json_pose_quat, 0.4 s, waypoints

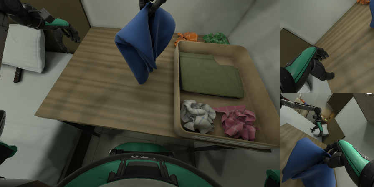R 537 -6 1084, 14 25 -96, 31 91 28, 1, tips 22 41 123, 30 57 126, 3 57 125, -13 53 123, -27 53 110. L 563 335 930, -1 0 -100, -97 26 1, 62, tips 15 -8 125, 21 -85 125, 4 -86 126, -12 -86 122, -27 -88 110. Base. Head 2 52. Camera 138 3 1253, 49 3 -87, 4 -100 -1
{"right": {"position": [0.537, -0.006, 1.084], "rotation": [0.047, 0.167, 0.976, 0.135], "gripper": 0.001, "thumb": [0.022, 0.041, 0.123], "index": [0.030, 0.057, 0.126], "middle": [0.003, 0.057, 0.125], "ring": [-0.013, 0.053, 0.123], "little": [-0.027, 0.053, 0.110]}, "left": {"position": [0.563, 0.335, 0.930], "rotation": [0.002, 0.608, -0.794, -0.004], "gripper": 0.062, "thumb": [0.015, -0.008, 0.125], "index": [0.021, -0.085, 0.125], "middle": [0.004, -0.086, 0.126], "ring": [-0.012, -0.086, 0.122], "little": [-0.027, -0.088, 0.110]}, "base": [0.000, 0.000, 0.000], "head": [0.041, 0.904]}

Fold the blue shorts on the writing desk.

{"right": {"position": [0.542, -0.015, 1.109], "rotation": [0.063, 0.266, 0.948, 0.164], "thumb": [0.021, 0.073, 0.105], "index": [0.020, 0.038, 0.117], "middle": [0.005, 0.048, 0.120], "ring": [-0.012, 0.051, 0.122]}, "left": {"position": [0.564, 0.335, 0.930], "rotation": [0.004, 0.604, -0.797, -0.003], "gripper": 0.063, "thumb": [0.015, -0.009, 0.124]}}
